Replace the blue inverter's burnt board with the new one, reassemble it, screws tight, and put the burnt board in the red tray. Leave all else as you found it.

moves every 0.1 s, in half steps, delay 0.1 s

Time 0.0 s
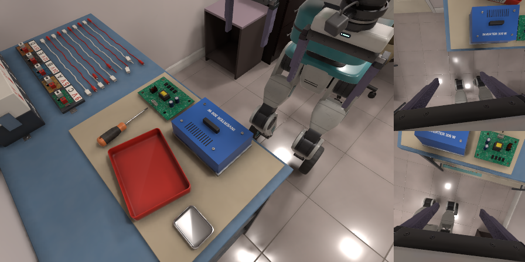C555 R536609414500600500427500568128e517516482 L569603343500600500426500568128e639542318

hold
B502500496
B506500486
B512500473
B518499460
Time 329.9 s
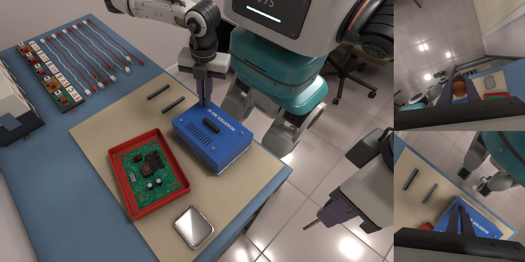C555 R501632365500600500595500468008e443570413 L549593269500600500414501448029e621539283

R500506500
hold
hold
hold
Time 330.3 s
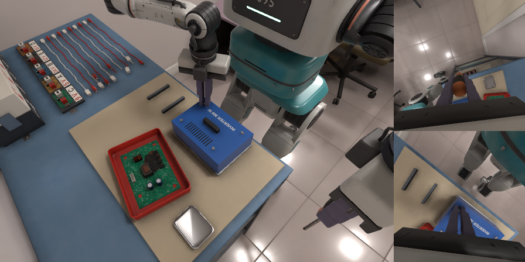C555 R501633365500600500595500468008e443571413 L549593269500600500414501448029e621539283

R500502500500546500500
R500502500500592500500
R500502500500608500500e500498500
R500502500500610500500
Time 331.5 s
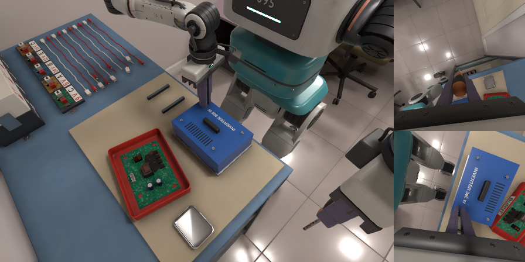C555 R501633364500600500430500429008e443571413 L549593269500600501414501448029e621539283

R500502504502610499500e499498503
R500502504502610499500
R500502504502608499500
R500502504502608499500
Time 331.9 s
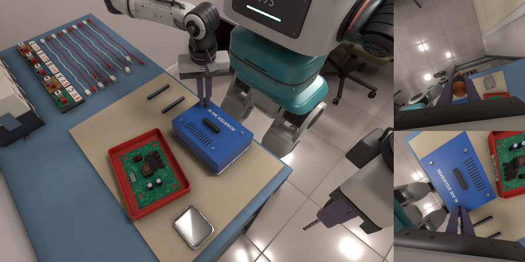C555 R500633364500600500400500505008e443571413 L549593269500600500414501448029e621539283

R502502506502608499500e500500500
R502502506502608499500
R502502506502608499500
R502502506502602499500
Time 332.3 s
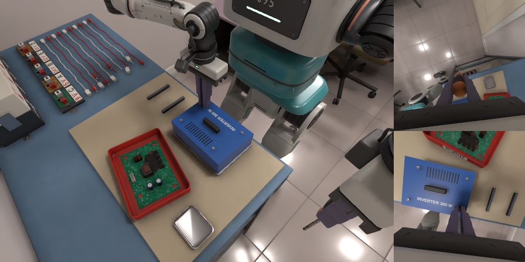C555 R500633364500600500436500577008e443571413 L549593269500600501414501448029e621539283

R503500503502562499500
R503498503502520499500
hold
hold
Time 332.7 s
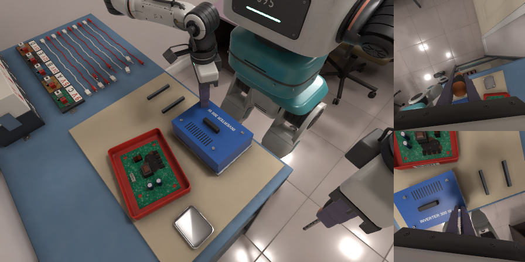C555 R500633364500600500480500598008e443571413 L549593269500600501414501448029e621539283

hold
R503498503500498500513
hold
hold
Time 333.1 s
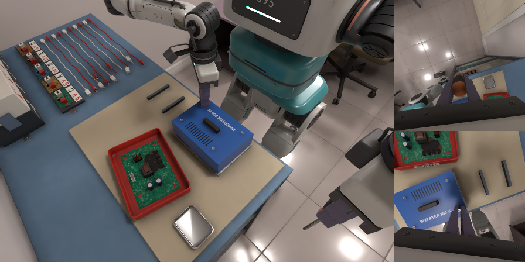C555 R500633364499600500481500598008e443571413 L549593269500600501414501448029e621539283

hold
hold
hold
R500498500500476500500
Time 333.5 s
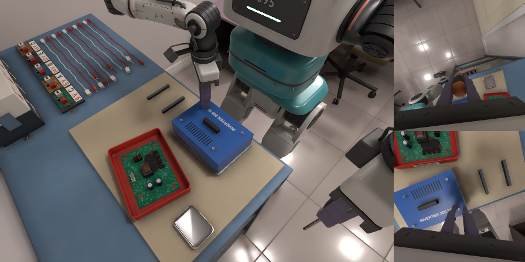C555 R501633365500600500480500598021e443571413 L549593269500600500414501448029e621539283

R500496500500430500500
R500496500502400499500e498494501
R500496500502392499500
R500496500500392500500
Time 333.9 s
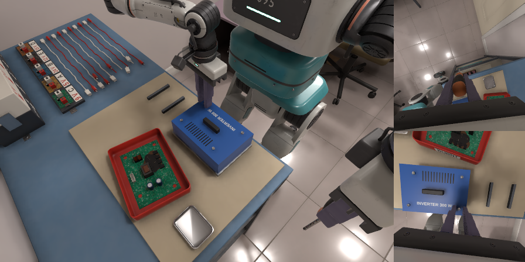C555 R501632365500600501431500572021e443570413 L549593269500600500414501448029e621539283

R500496500500392500500
R500496500500390500500
R500496500500390500500
R500490500500416500500 L497500508500502500500
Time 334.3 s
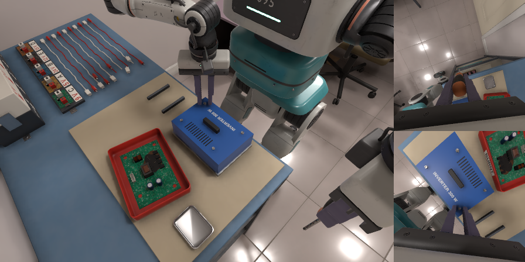C555 R501631365500600500400500497021e443570413 L549593269500600500414501448029e621539283

R500478500500462500500 L493498523500508500500
R494472502497490499540 L485498546500516500500
R485474506494494496540e488486532 L476498569500524500500
R470472511488488492540e481490563 L469498585500530500500
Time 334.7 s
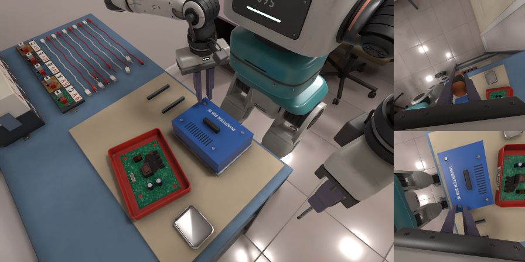C555 R500627365501600499405500469021e443569414 L546593276500600500410500456029e620539283

R457460517482484488540 L468496592500532500500
R448458520477480486540 L469496594500534500500e466468506
R447468523475478487540 L469498594502534499500e460462509
R447478523477478486540 L468498592503534501500
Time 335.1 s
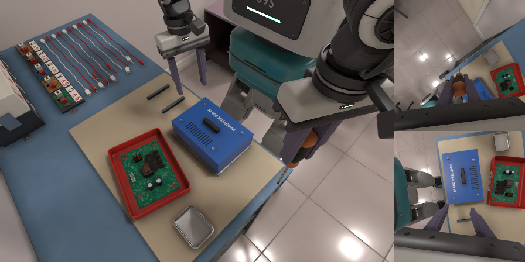C555 R490619369511598484410503456077e438568434 L539593297501600499402501480029e614533284

R446484521477478486540 L468498592503532501500
R446486521477478486500 L468498592500532500500
R449484522477478486500 L466498593500534500500
R456486519479482487500 L470498587503534501500e440466522
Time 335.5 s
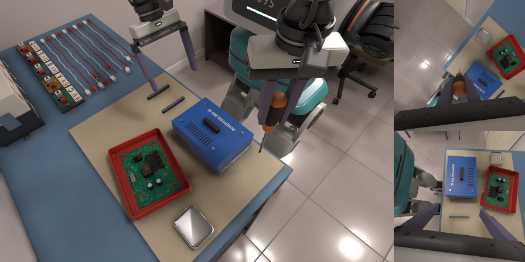C555 R480615373523593471418503443127e441572462 L533592315501600499400501502029e602525286

R467492514483486492500 L474500577503532501500
R482496508489492496500 L478502560503532501500
L486504539502532499500
L492504521500528500500
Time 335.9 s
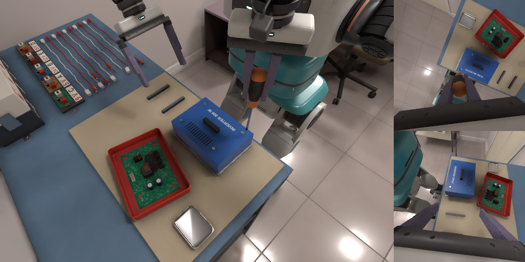C555 R472613377533586462425500434127e446573475 L527593333501600499405501531029e589519290

R502500499 L495504509501520502500
L497502503501514502500
R500500500 L501500502500514500500
L500500500500512500500
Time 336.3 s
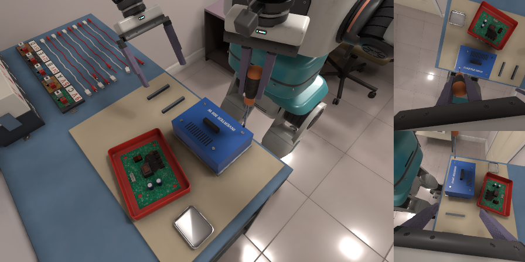C555 R472613377533586462425500434127e446573475 L526593335500600500410500544029e586520290

hold
hold
hold
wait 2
L502500499499492498500
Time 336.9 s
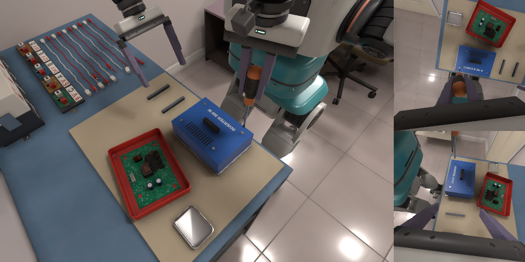C555 R472613377533587462425500434127e446573475 L526593335500600500412500548029e586520290

L500502500500484500500
L500518500500476500500
L500536500500470500500
L500534500500480500500e497498503
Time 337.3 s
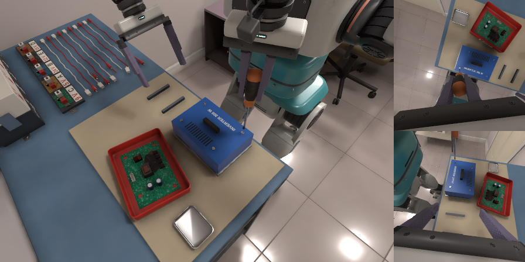C555 R472613377533587462425500434127e446573475 L527596335501600499406501535029e586520290

L500520500500500500500
L500508500500546500500
L502508499500588500500
L502508499502606499500e489534479
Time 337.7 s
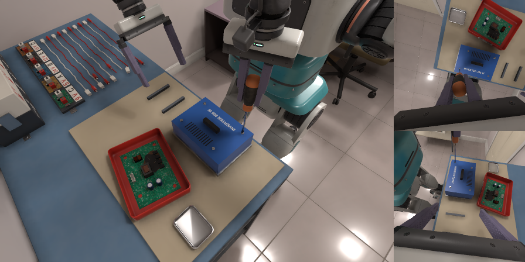C555 R472613377533587462425500434127e446573475 L526599335500600499414500552029e584521290

L502508499500610500500e489532481
L500508500499612498500e483534481
L499508498499612498500e486534482
L501508497500610500500e488534483
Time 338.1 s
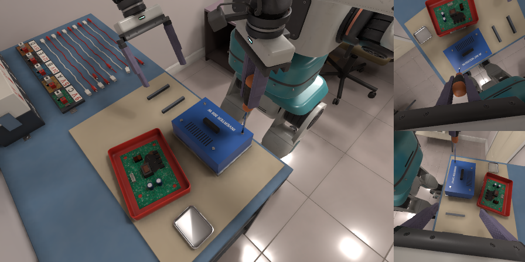C555 R472613377533587462425500434127e446573475 L526600335500600499481501598029e582528285

L502508499500610500500e488534483
L502508499500610500500e488532488
L499508498499610498500e488532488
L499508498499612498500e486532489
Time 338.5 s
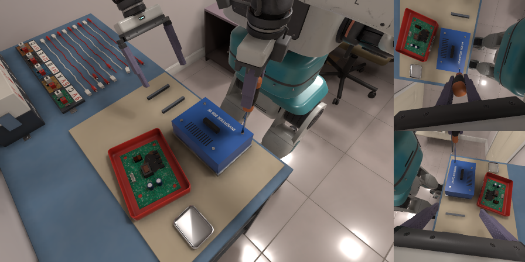C555 R472613377533587462425500434127e446573475 L526600336499600500559501581029e580534282

L501508497500612500500e487532490
L501508497500610500500e489532490
L501508497500610500500e489534490
L500508500500612500500e486532493
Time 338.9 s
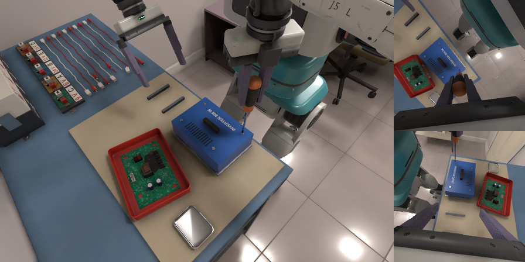C555 R472613377533587462425500434127e446573475 L526600335500600500600500510029e577540280

L500508500500612500500e486532493
L500508500500610500500e487528495
L499508498500610500500
L499508498500612500500
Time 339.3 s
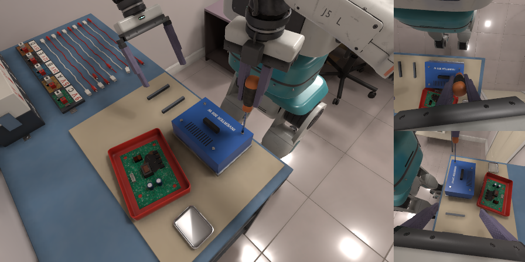C555 R472613377533587462425500434127e446573475 L526600335500600500574500432029e574546279

L500508500500612500500e496518495
L500508500500610500500e503504497
L502506499500602500500e498514496
L499494498500558500500
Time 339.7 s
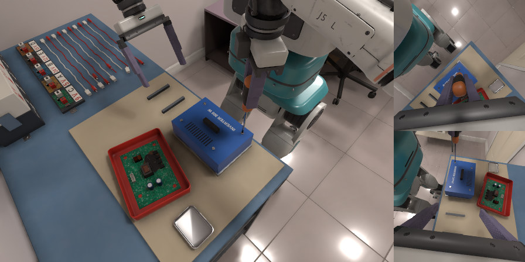C555 R472613377533587462425500434127e446573475 L527600336500600500500500400029e572549279

L499484498502506499500
L500484500502450499500
L500492500500410500500
L500498500500396500500
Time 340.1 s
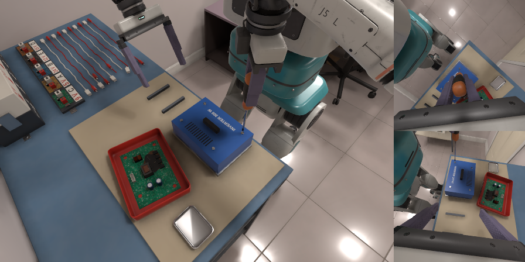C555 R472613377533587462425500434127e446573475 L526597335500600501502501400029e572549279

L500500500500392500500
L500502500500392500500
L500502500500392500500e516470506
L500500500500392500500
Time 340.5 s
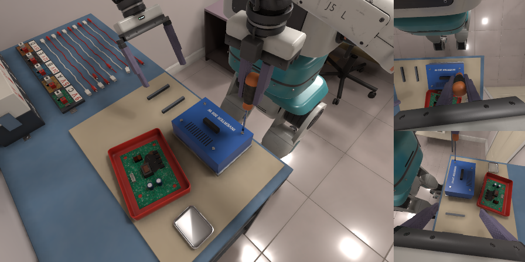C555 R472613377533587462425500434127e446573475 L526598335500600501581500441029e575544279

L500500500500392500500
L500500500500390500500e513470510
L500500500500390500500
L500500500500392500500
